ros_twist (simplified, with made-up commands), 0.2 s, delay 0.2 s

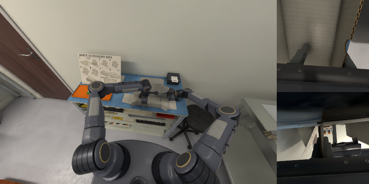R 580 -111 42, 0 96 -27, -100 1 1, 3. L 496 19 14, 2 0 -100, -100 1 -2, 67. Base. Head 8 50. Camera 47 10 703, 63 9 -77, 14 -99 0

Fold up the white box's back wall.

right_twist: {linear: {x: -0.004, y: -0.002, z: -0.011}, angular: {x: -0.02, y: -0.01, z: -0.06}}
right_gripper: {position: 0.002}
left_twist: {linear: {x: -0.021, y: 0.005, z: 0.099}, angular: {x: -0.01, y: 0.00, z: -0.05}}
left_gripper: {position: 0.027}
cmd_vel: {linear: {x: 0.000, y: 0.000}, angular: {z: 0.00}}
head: {pan: 0.00, tilt: 0.00}
